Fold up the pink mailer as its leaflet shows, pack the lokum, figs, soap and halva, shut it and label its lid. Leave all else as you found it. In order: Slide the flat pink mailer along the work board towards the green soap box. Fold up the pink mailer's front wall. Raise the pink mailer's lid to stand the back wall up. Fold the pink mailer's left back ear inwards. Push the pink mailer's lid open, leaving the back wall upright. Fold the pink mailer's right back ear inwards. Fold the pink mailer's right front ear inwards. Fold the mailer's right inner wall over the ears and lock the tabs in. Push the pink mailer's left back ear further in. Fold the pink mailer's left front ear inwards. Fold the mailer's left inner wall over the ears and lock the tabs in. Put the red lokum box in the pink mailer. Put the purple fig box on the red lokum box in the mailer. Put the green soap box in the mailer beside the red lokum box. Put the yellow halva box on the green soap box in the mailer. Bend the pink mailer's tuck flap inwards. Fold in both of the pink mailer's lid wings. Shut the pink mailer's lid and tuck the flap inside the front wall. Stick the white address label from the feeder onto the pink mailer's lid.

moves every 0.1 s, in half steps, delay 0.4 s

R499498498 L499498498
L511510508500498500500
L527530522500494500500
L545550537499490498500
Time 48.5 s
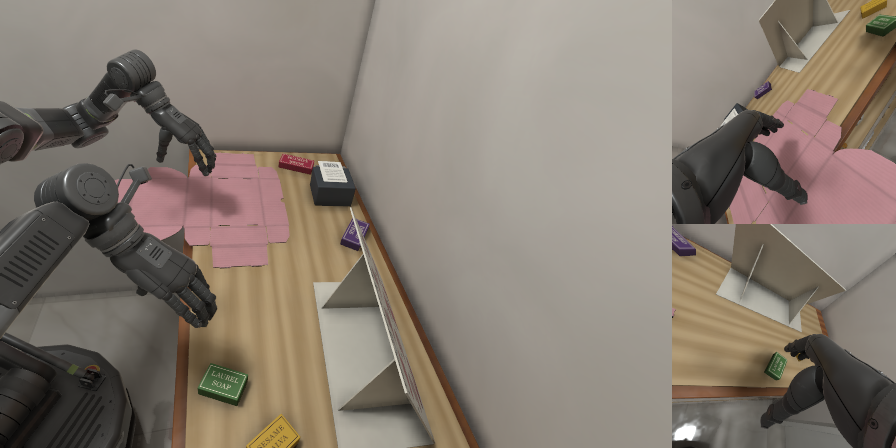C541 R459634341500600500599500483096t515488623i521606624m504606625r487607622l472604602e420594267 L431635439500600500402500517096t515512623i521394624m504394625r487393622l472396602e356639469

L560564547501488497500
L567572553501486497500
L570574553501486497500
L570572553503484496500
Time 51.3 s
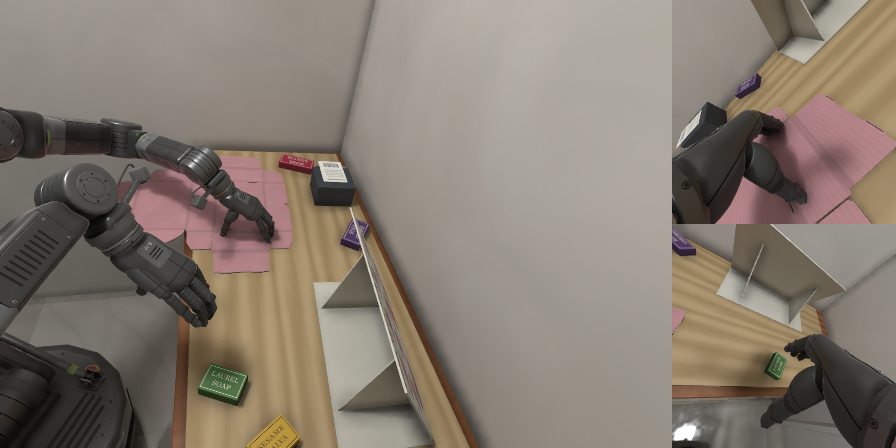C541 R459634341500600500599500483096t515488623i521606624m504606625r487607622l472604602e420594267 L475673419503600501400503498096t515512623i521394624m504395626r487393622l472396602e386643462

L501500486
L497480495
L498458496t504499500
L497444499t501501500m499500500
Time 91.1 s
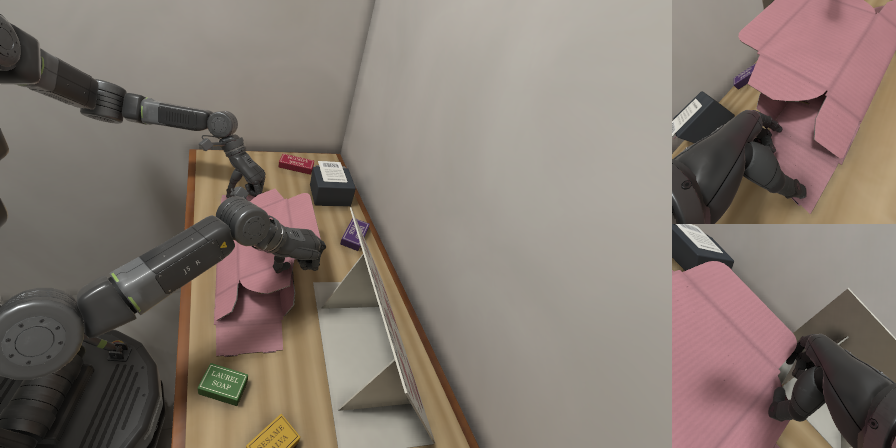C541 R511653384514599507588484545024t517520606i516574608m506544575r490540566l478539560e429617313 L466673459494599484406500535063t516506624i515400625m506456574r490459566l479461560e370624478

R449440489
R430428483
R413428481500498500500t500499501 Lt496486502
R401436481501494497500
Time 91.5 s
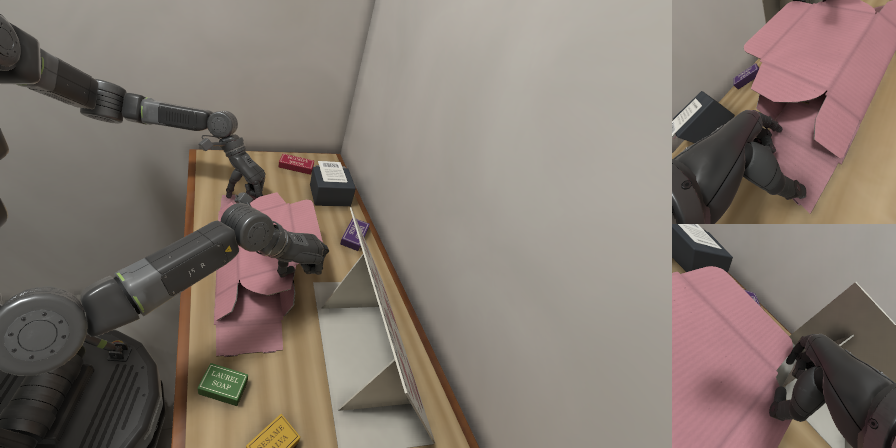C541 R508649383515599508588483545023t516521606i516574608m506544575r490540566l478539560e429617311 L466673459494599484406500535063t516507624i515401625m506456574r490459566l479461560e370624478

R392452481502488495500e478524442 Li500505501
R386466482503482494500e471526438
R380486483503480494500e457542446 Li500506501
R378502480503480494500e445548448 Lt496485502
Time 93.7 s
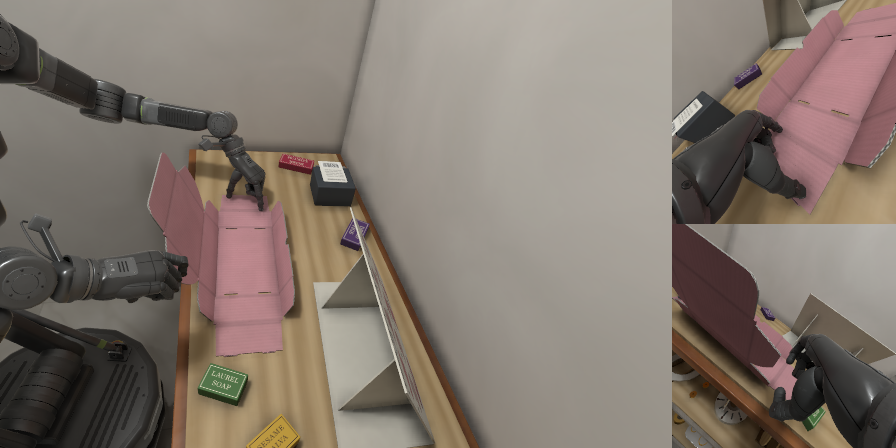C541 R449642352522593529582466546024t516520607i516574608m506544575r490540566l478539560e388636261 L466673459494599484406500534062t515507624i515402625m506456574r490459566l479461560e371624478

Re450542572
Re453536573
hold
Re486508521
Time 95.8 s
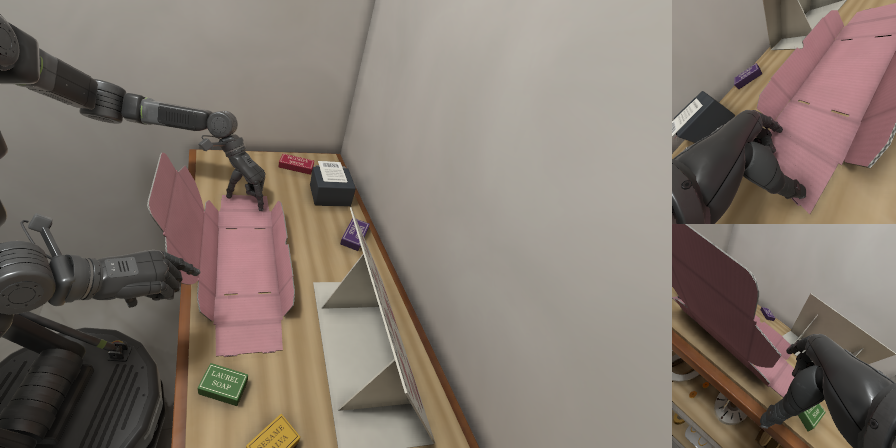C541 R449642353522593529582466546072t515488623i515605624m506544575r490540566l478539560e373650283 L466673459494599484406500534062t515506624i515401625m506456574r490459566l479461560e371624478

Lt494482502
hold
R521508505504508503500
R550518509511520503500
R561540508524522503500
R550570505537514501500 Lt495483501i501509501
R533588510546502500500
R526586522551490502500 Lt494483501
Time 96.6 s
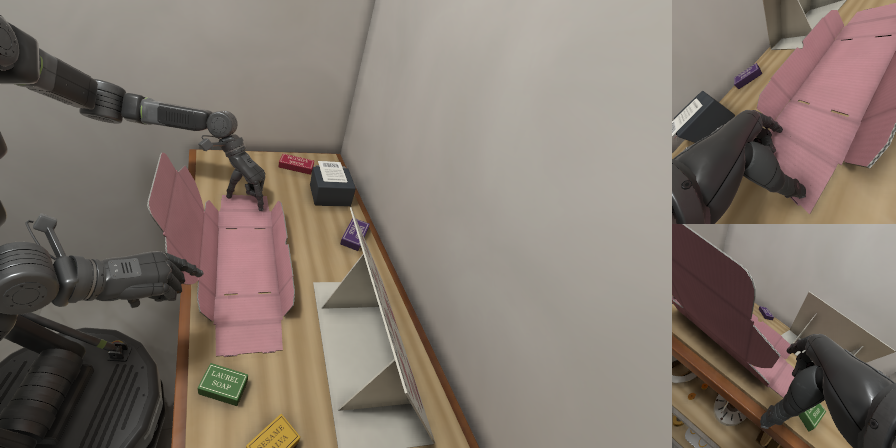C541 R453644353523592531585466540072t515488623i515606624m506544575r490540566l478539560e373651286 L466673459494599484406500534062t515506624i515401625m506456574r490459566l479461560e371624478

R525566534548482504500
R527544542539478504500e573468433
R527530549534478504500e604452428 Li500508502
R520524550525484505500e594458459
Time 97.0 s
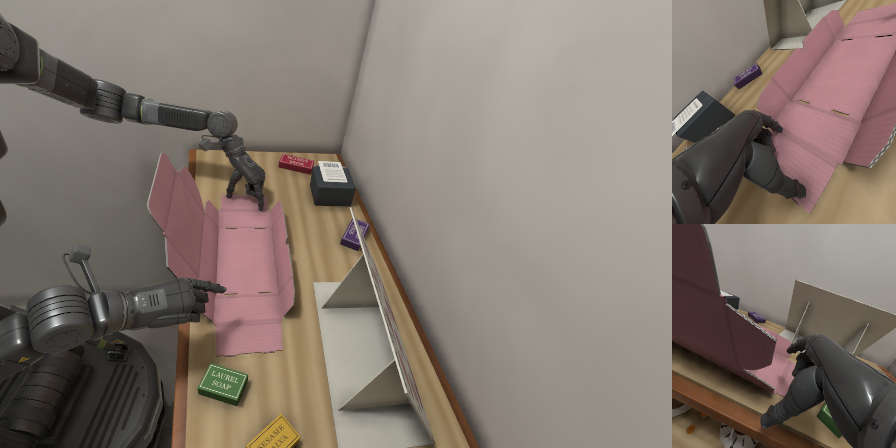C541 R461658357522579556587457526072t515488623i515606624m506544575r490540566l478539560e366651283 L466673459494599484406500534062t515506624i515402625m506456574r490459566l479461560e371624478

R515518553514492506500e564480500 Lt494482502
R511508562507494505500e543498529
R514504563504494507500e535504540
R523500551499492514500e537500544
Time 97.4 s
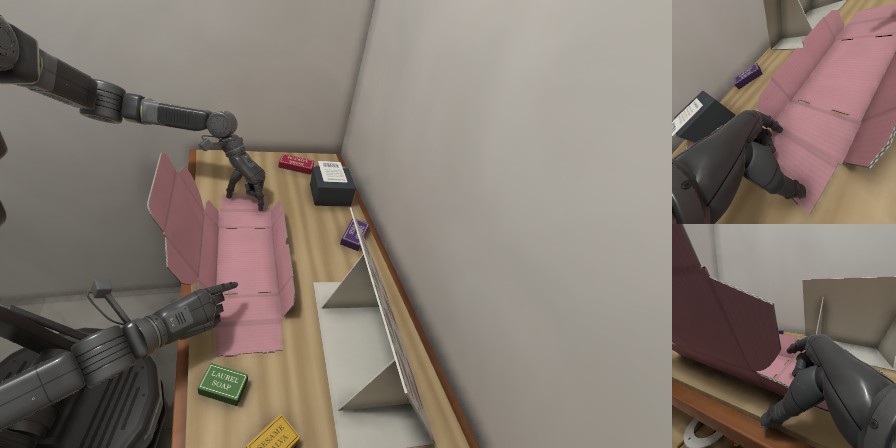C541 R465665368511564576584453527072t515488623i515606624m506544575r490540566l478539560e384643272 L466673459494599484406500534062t515506624i515402626m506456574r490459566l479461560e370624478

R533500537492488523500e545494542 Li500507501
R541500526484486534500e560482540
R539504522477488542500 Li500507501
R535512518471490547500t501501500
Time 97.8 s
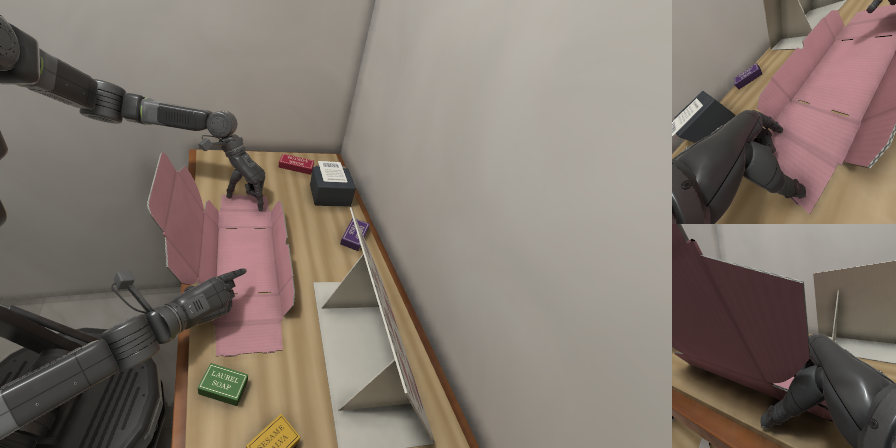C541 R468666380501562578586459531072t515487623i515606624m506544575r490540566l478539560e392643279 L466673459494599484406500534061t515506624i515402626m506456574r490459566l479461560e370624478

R525522512470492550500
R518526508470494550500 Lt495482502i500506502
R513526507474496544500
R508518507480498527500t499502501 Li500506501
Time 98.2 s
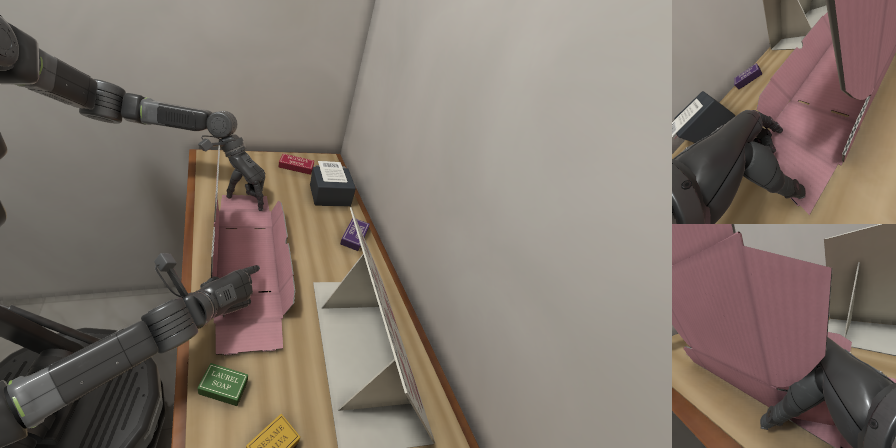C541 R474667382475569568590491543073t515487623i515606624m506544575r490540566l478539560e406638286 L466673459494599484406500534061t514506624i515402625m506456574r490459566l479461560e370624478

R501512506
R498522505 Lt496483501
R499532507t502504501i497498500 Li501505501
R499542507494498506500t502506501 Lt496484501
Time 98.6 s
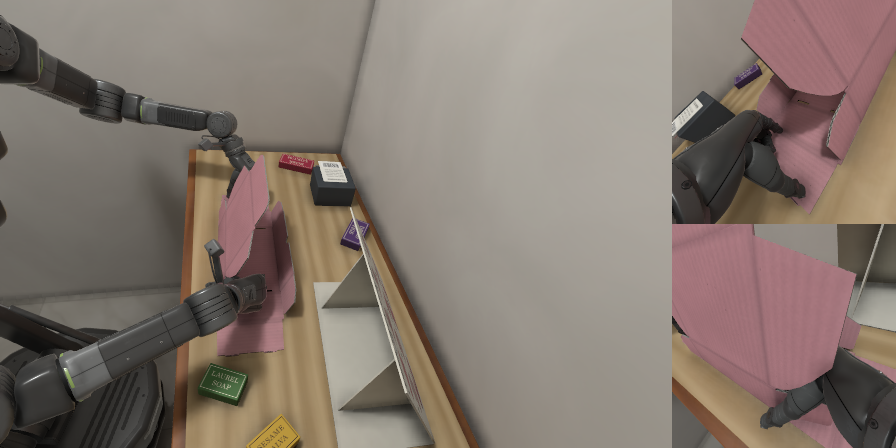C541 R476670382457569559588518544074t514487622i517607623m506544575r490540566l478539560e416631293 L466673459494599484406500534061t514506625i514403626m506456574r490459566l479461560e370624478

R497552506i496499500 Li502506501
R494552506t499505501
Rt497504501i492500499 Lt498486501
R492550507t495504501i491501498
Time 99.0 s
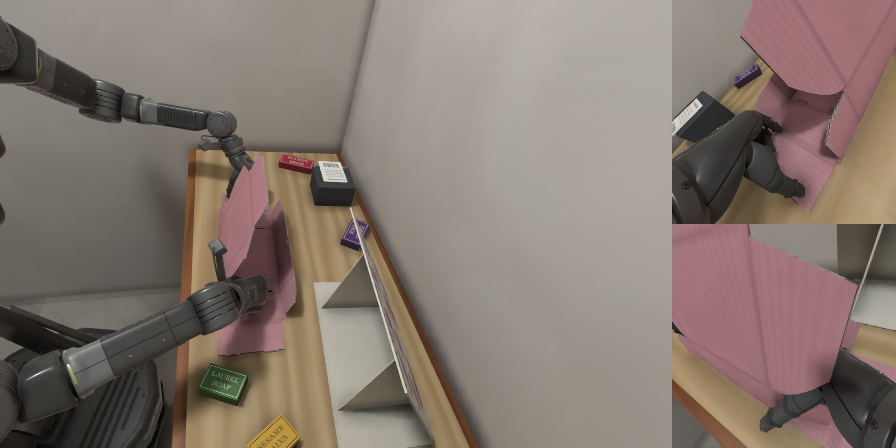C541 R477671382458569559589516543073t517486622i519605624m506544575r490540566l478539560e416631294 L466673459494599485406499534060t514505624i514402625m506456574r490459566l479461560e371624478

Rt494504501i490501498 Li501505501
Rt494504501i489501498 Lt498486502
Rt493503501i488500499 Li501504501
Rt493503500i488498499 Lt499486502
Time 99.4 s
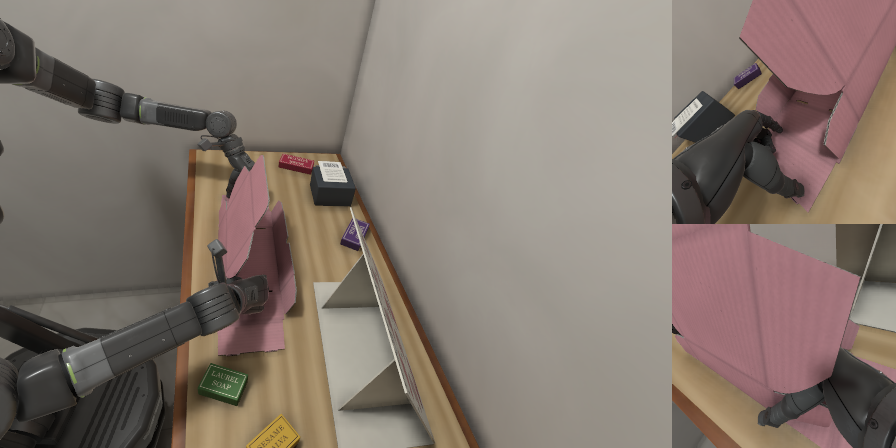C541 R477671382459570559589515543069t519489623i521604624m506544575r490540566l478539560e416631294 L465673459494599485406500534060t514504624i515403625m506456574r490459566l479461560e371624478

Ri488496500
Rt494504500i487495499 Li501503501
Ri487494500
Rt496501500i487493500 Lt499487502
Ri489492500
Rt497501500i488491500 Li500502501
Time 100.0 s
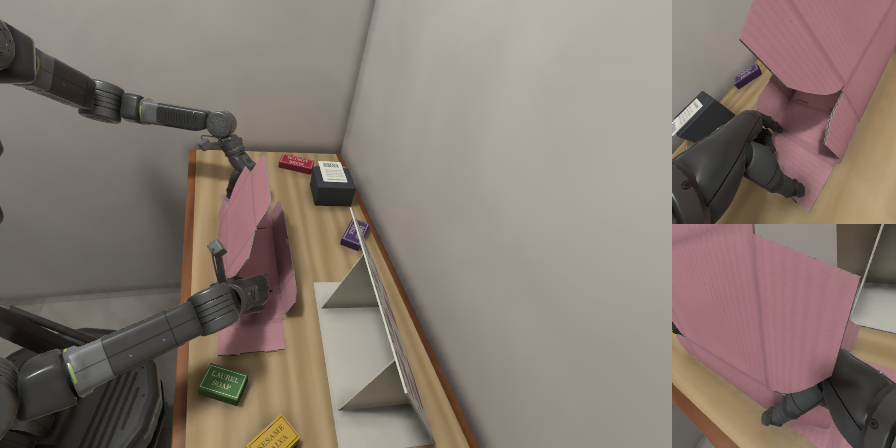C541 R477671382460570559589514544066t515492623i519603624m506544575r490540566l478539560e416631294 L466673459494599485406500534060t514504625i515403626m506456574r490459566l479461560e371624478

Ri488491500 Lt499488501
Rt497501500i488490501
Ri488489501 Li500501500
Ri487488501 Lt499489501
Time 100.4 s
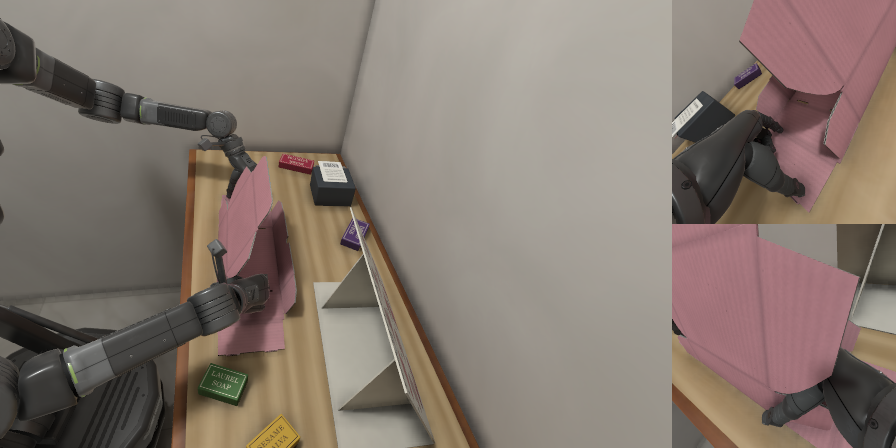C541 R477671383460569560589514544066t515492623i518602625m506544575r490540566l478539560e416631294 L466673459494599485406500534059t514504625i516403626m506456574r490459566l479461560e371624478

Rt498501500i487488500 Li500500499
Ri487488500
Ri487488500 Lt500489502
Ri486488500 Li499500500
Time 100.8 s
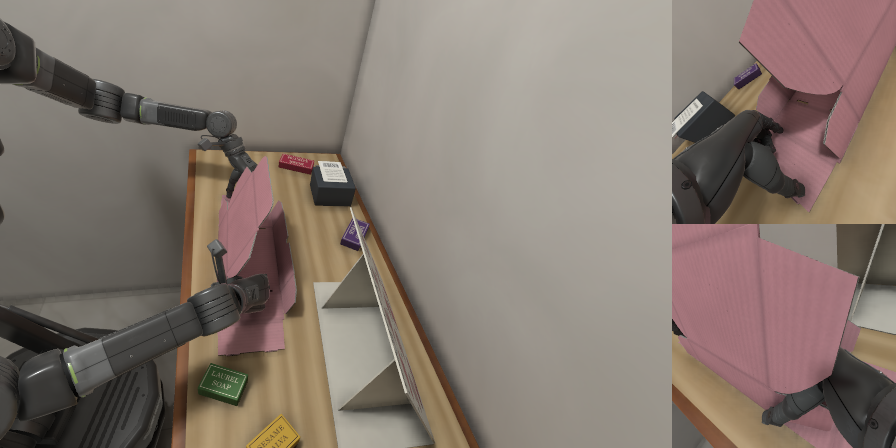C541 R477671383460569560589513544066t515492623i518601625m506544575r490540566l478539560e416631294 L466673459494599485406500535060t514505624i515403626m506456574r490459566l479461560e371624478

hold
Ri486488500 Li500499500
Li500499500
Rt498500500
Ri486488500
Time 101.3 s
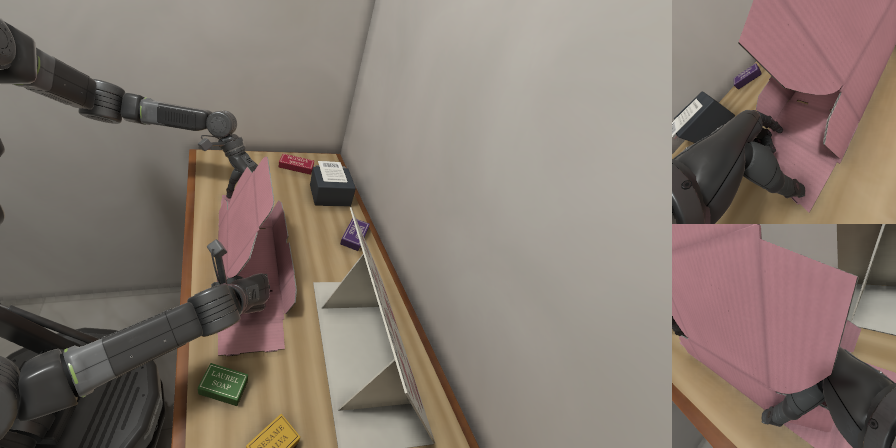C541 R477670383460569560588513545066t515492623i517601625m506544575r490540566l478539560e416631295 L466673459494599485406500535060t514504625i515403626m506456574r490459566l479461560e371624478

Lt501490501i500499500
Ri485487500 Li500498500
Lt501491501
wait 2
Ri484488499
hold
Li500498499
hold
Rt498501500
Lt501491502i499498499
hold
Ri485487500
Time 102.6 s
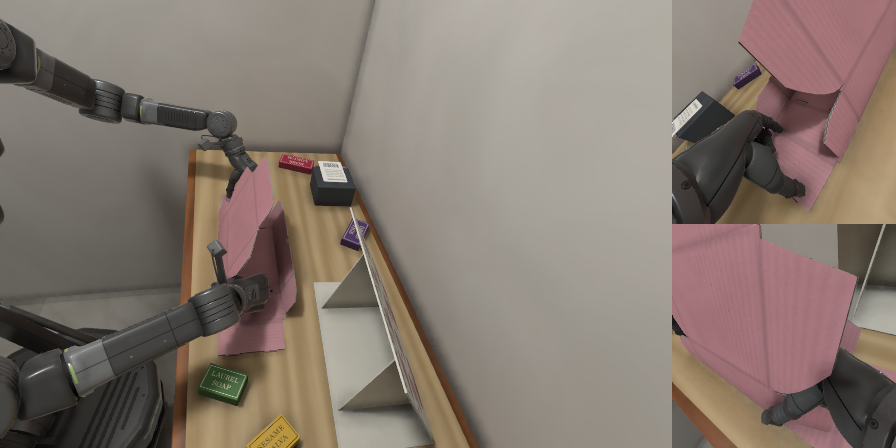C541 R477670383460569560588513545066t515492623i517601625m506544575r490540566l478539560e416631295 L466673459494599485406499535060t515505624i515402625m506456574r490459566l479461560e371624478

Lt501492501
hold
hold
Lt501493501
Li500499500
Ri485488499
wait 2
Rt499500500
Ri485487500
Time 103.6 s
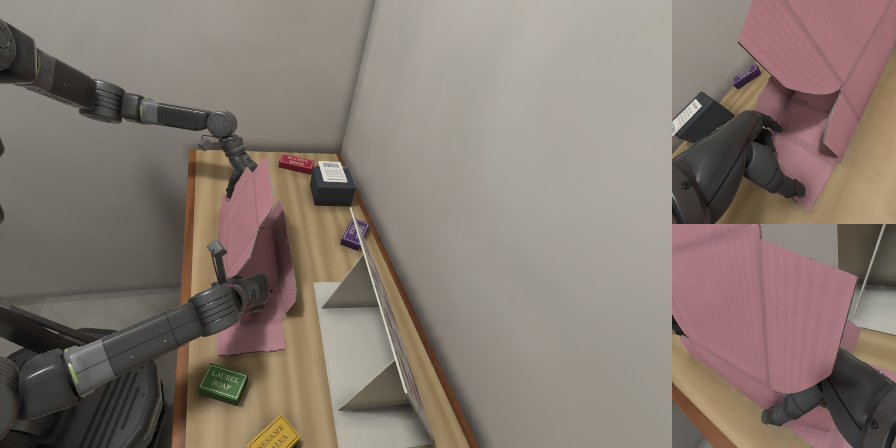C541 R477670383460569560588513545065t516492623i517601625m506544575r490540566l478539560e416631295 L466673459494599485406499535061t515505624i515401625m506456574r490459566l479461560e371624478

hold
Li500499500
hold
Rt498501500
Lt502493501
hold
Rt497500500
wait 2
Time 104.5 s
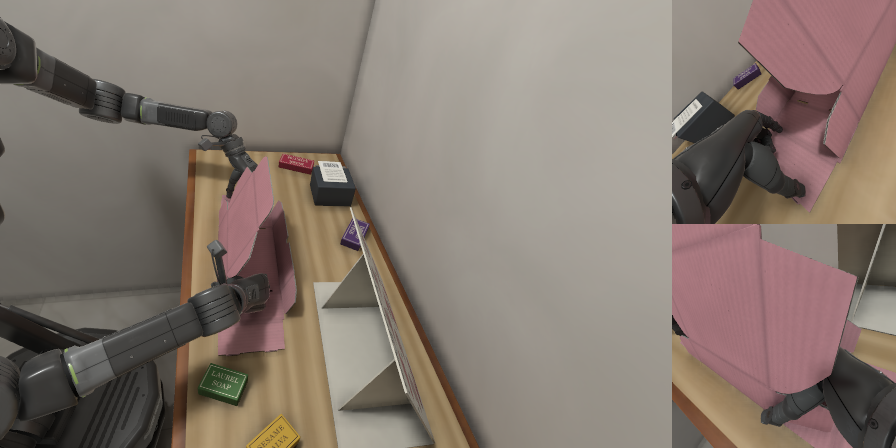C541 R478670383460569560588513545066t516491623i517601625m506544575r490540566l478539560e416631294 L466673459494599485406500535061t515505624i515402625m506456574r490459566l479461560e371624478

hold
R489540501t498501500
R490524499
R487510493489498513500 Lt501492502
R486500487491498509500 Lt501491502
R488500477 Li498498500
R491498475494500506500t501500500
R499500489496500505500i497507498 Lt499490501
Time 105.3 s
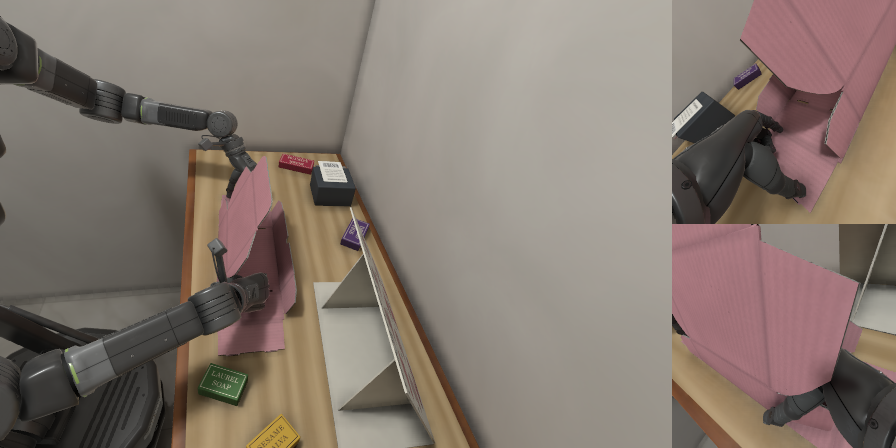C541 R476669383458569559588514546065t513493623i510602624m506544575r490540566l478539560e416632293 L466673459494599485406500535061t516506624i516402626m506456574r490459566l479461560e371624478

R506504506497500506500t501500500i501512498
R507504517497500506500i502513498 Li499498499
R506504520i504507499 Lt499490502i499499499
R503504514t501500500
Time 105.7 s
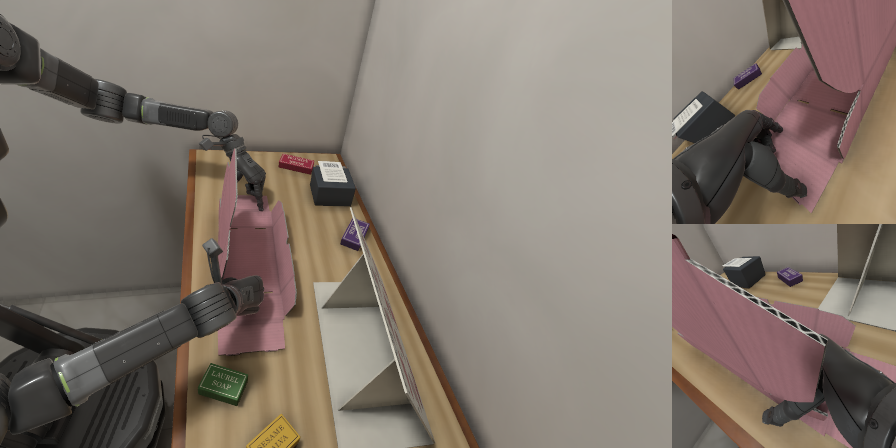C541 R474669379456570556587519545062t515492623i511595626m506544575r490540566l478539560e415632289 L466673459494599485406499535061t516505624i515401626m506456574r490459566l479461560e371624478

Ri502501500 Lt498490502
Li499500499
Rt502500500
hold
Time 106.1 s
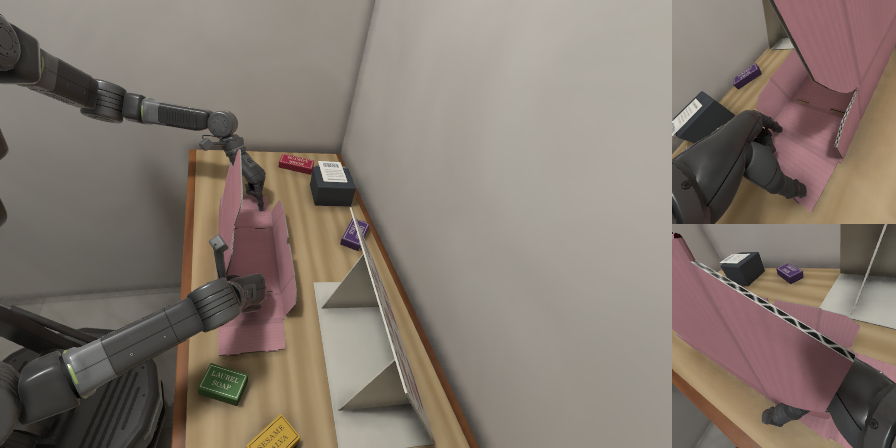C541 R475669381455569556587521545067t515492623i514605624m506544575r490540566l478539560e417631293 L466673459494599485406499535062t516506624i515401625m506456574r490459566l479461560e371624478

hold
Li500501501
Lt498490501
hold
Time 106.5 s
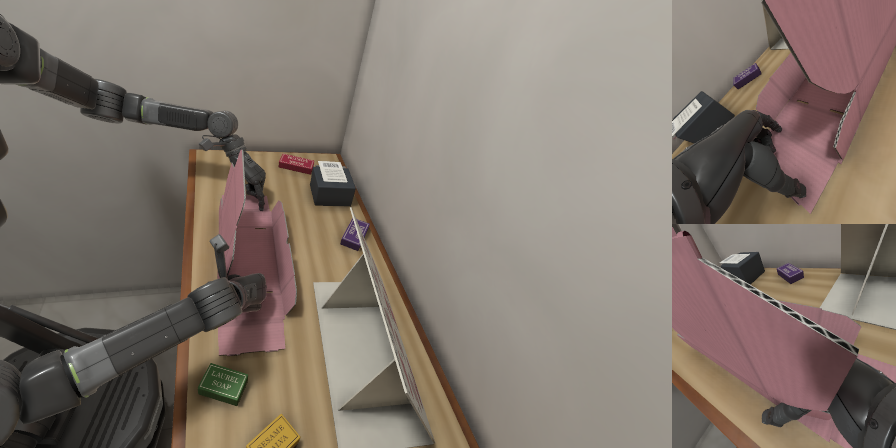C541 R475669381454569556587521545068t515492623i515606624m506544575r490540566l478539560e417631293 L466673459493599485406499535062t515506625i514400624m506456574r490459566l479461560e371624478

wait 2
Lt497490502i500501501
Rt502500500
Li501502500
Lt497490501
hold
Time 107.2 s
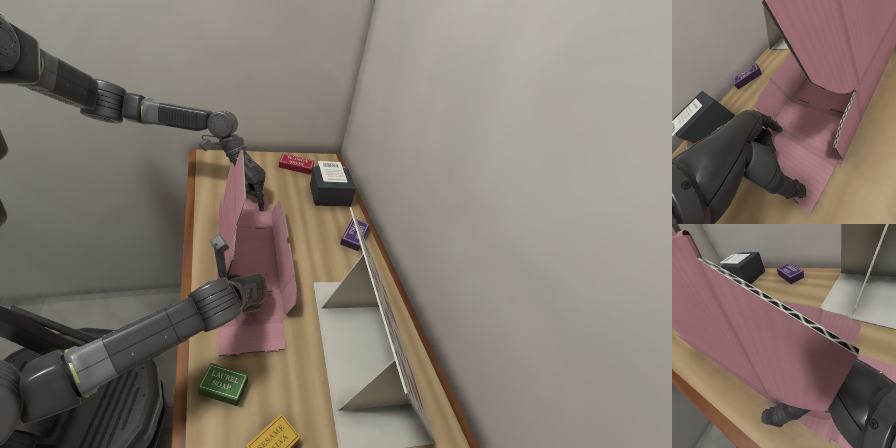C541 R475669381454569556587521545068t515492623i515606624m506544575r490540566l478539560e417631293 L466673459494599485406500535062t515506624i515401625m506456574r490459566l479461560e371624478

Rt501500500 Lt497490501
hold
R503500496501500497500
R501498481504500491500 Lt496490501
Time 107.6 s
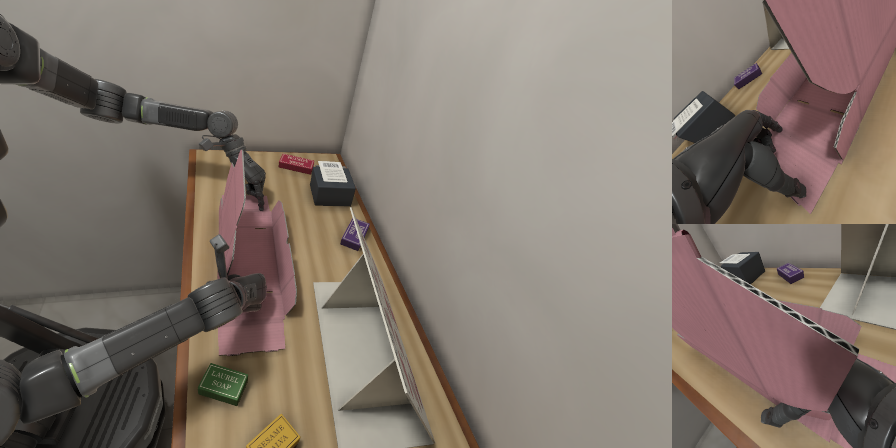C541 R475669381454569556587521545068t516492623i515606624m506544575r490540566l478539560e417631293 L466673459494599485406499534062t515506624i515401625m506456574r490459566l479461560e371624478

R507490467510500481500 Li500503501
R517482459517500468500t499500500e471512450
R529476466521500459500
R538476482524500455500 Li500504501
R542478502524500460500t499500500
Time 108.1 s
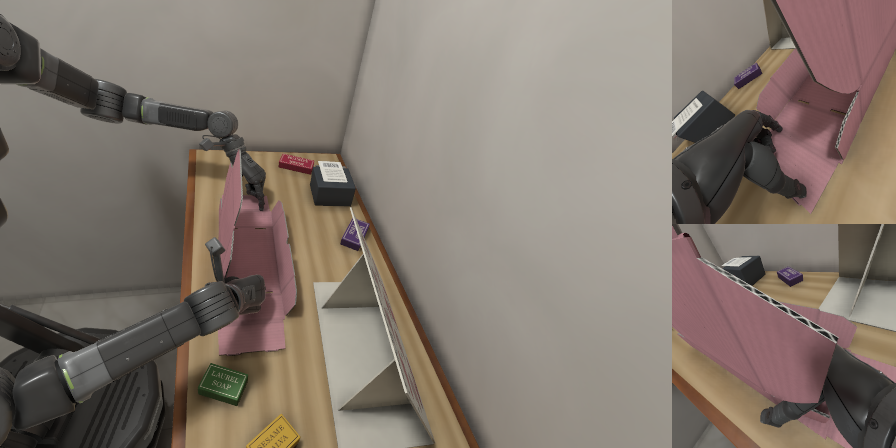C541 R476668377461571559588510546068t517492623i515606624m506544575r490540566l478539560e414632289 L466673459494599484406499534062t516506624i515400625m506456574r490459566l479461560e371624478

R538486520519500467500 Lt496489502
R530488531514500475500t498502500
R521492534510500481500 Li501505502
R506498515502502495500
